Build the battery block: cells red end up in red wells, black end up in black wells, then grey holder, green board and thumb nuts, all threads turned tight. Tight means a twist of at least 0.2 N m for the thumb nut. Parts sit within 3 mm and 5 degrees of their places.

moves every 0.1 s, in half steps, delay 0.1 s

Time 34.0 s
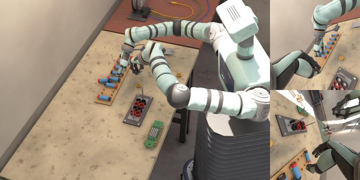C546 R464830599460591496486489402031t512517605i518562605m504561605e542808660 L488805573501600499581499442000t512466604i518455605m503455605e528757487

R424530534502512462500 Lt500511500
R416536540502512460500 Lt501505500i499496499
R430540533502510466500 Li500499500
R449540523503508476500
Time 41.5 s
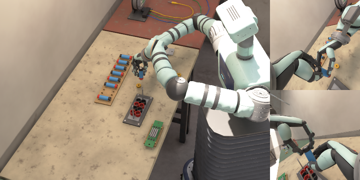C546 R491823589506530405400495493015t513526604i517554605m504553605e572810673 L491812587500600500581500441018t513477605i518447606m503447605e528762501

Rt501519493m500492497 Lm500505500
Lm500505500
Lt500491498i499507498m501501499
Lt501484496i499511497m501502498
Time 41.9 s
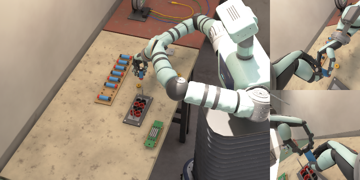C546 R491823589506530405400495493015t512526604i517554605m504553605e572810673 L491812587500600500581500441017t513479605i518447606m503451606e528762501

Lt501485496
Lt501485496i500510497m500503498
Li500511496m500504498
hold
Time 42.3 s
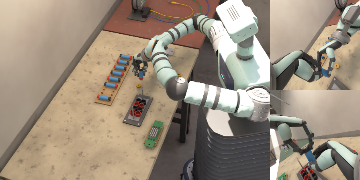C546 R491823589506530405400495493015t512526604i517554605m504554606e572810673 L491812587500600500581500441014t513476604i518449606m503450605e528762501

hold
Rt501510498i500494499m500496499 Lt502485495i498511496
R502494500t500501500i500500501m500499500 Lt502484495
R502492508t500499500i500501500m500501500
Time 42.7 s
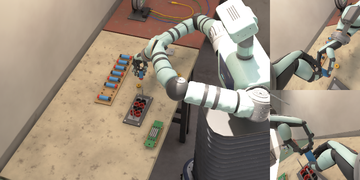C546 R491823589506530405400495493016t512525605i517554605m504554606e572810673 L491812587500600500581500442014t513476604i518449606m503450605e528762501

R501490516502500502500t500499500i500501500m500502500 Li499512496
R489490527508494506500t500498499i500502499m500502499 L504498490
R477492531517484513500t500496500i500504500m500505500 L503496482
R459494528531472525500t500493500i500506500m500507500 L498496466t501483495i500513495
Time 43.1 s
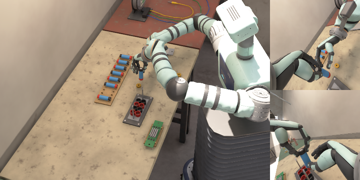C546 R489822594508535407401493489020t512523604i517556605m504556605e573810674 L492812586500600500581500441014t513476604i517449606m503450605e528762500

R441500519546460534500 L498498450
R428506510556450539500m500503500 L495498438m500505498
R422510502562444545500 L495496432498500498500t502482494i499514495
R422518500566442547500t501499500 L496496428t503481494
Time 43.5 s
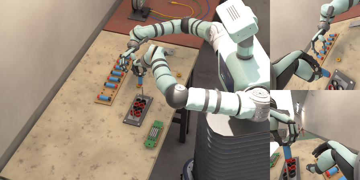C546 R476824598522568430415478452032t512517604i517561605m504562606e556810668 L490813575500600500581500442014t512476604i519449606m503450605e527762491

R424526500566444547500 L499496430
R428542500562446545500 L499500438
R434558499556450543500 L499506446498500498500
R448564501546460534500 L498514460
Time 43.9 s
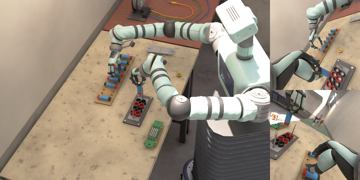C546 R459834600513597478451487414032t513517604i517561605m504562606e533805653 L489813561501600499581499441013t512475604i520449606m503450605e528762477

R464560500533474524500 L499518474
R480544499519486515500 L501514486
R496526500508494508500 L504506494
R502510500 L504502498
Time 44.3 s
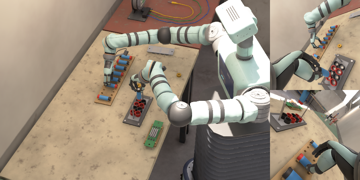C546 R451846601501600499469499405032t513517604i517562605m504562606e526807643 L488817556502600499581498441013t512475604i520449606m503450605e528764472

L504498498
Lt504481493
hold
L502498498
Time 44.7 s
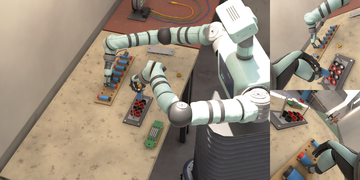C546 R451847601500600500470500405032t513517604i517562605m504562606e526807642 L488817556502600499581498442013t513475604i520449606m503450605e528765472

R504502500500502500500 L502504498t503482494i497515494
R504508500 L502510500502500500500
R506516500500502500500 L502522500504500500500
R506520500 L502536498504500502500
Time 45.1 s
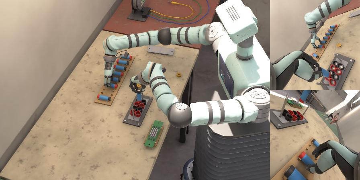C546 R451849601500600500469500405032t513517604i517562605m504562606e526808642 L488820556502600500581498441013t514475604i518449606m503451605e528766472

R504514500 L502546498
R502508500 L504548498
L504538498
R504498498 L504524500
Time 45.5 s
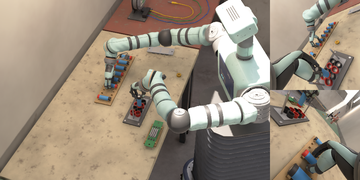C546 R451853601500600500468500405032t513517604i517562605m504562606e527810642 L488830556501600501581499441013t514475604i517449606m503451604e528773471

L504510500
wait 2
R502496498
hold
L502502498t501481494m501503499
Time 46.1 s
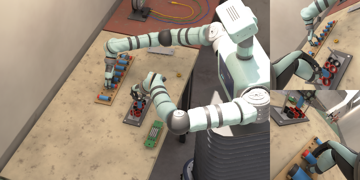C546 R451853601500600500468500405032t513517604i517562605m504562606e527810642 L488833557501600501581500441013t514475604i517449606m503451604e527775472

L502506498e500500504
L502508498
L504506498
L504508498
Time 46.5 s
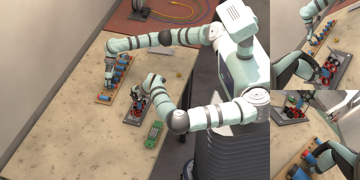C546 R451853601500600500468500405032t513517604i517562605m504562606e527810642 L488835556501600501581499441014t514475605i517449606m503450605e528775472

L502508498
L502508498
L504508500
L504508500
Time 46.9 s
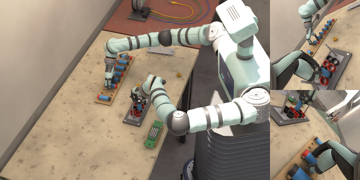C546 R451853601500600500468500405032t513517604i517562605m504562606e527810642 L488837556501600501581500441014t514475605i517449606m503450605e528777472

L502504498t500481494
hold
hold
Rt500501500i500499500m500498500 Lt501483494i500514494
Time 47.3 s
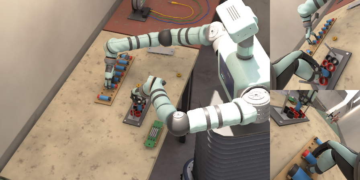C546 R451853601500600500468500405032t513517604i517562605m504562606e527810642 L488838556501600501581500441014t513475605i517449606m503450605e528778472

Rt500505500i500495500m500494500 Lt500492498i500507498m500502499
Lt500501500i499500500m500499500
Rt500505500i500495500m500494499 Li499499500
Rt500504500i500495500m500494499 Lt500501500i499498500m500498500
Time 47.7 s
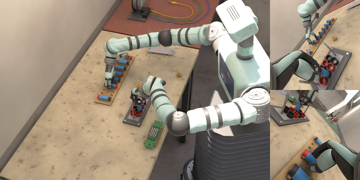C546 R451853601500600500468500405024t513521604i517557605m504557606e527810642 L488838556501600501581499441016t513477605i518448606m503449605e527778472

Rt500504500i500495500m500494500 Lt500502500i500498500m500498500
Rt500502500i500495500m500498500 Lt500504500i500496500m500496500
Rt500501500i500499500 Lt500507499i500491499m500491500
Rt500509497i500495498m500497498 Lt500504500i500493499
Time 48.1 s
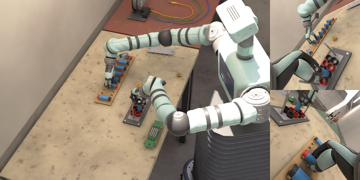C546 R451853601500600500468500405018t513522605i517553606m503553606e527810642 L488838556501600501581500441022t513480605i517444606m503446605e528778472

Rt501516495i500491497m500495498 Li500496500
Rt502520493i500488495m500493497 Lt500499500
R504490498t502518494 L504492498
R504482498500502498500i499488496 L504484498i500501500
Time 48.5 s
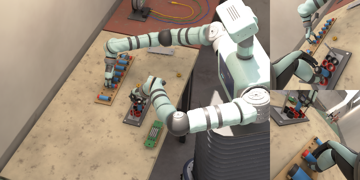C546 R451853601500600500468500405016t513524604i518553605m503553605e527810642 L488838556501600501581499441031t513483605i517439606m503439605e527778472

R510466498492506492500t501518494 L504470502
R520452495481512487500 L504454504
R536442492467524476500 L505436516
R551436487452534464500 L507422530
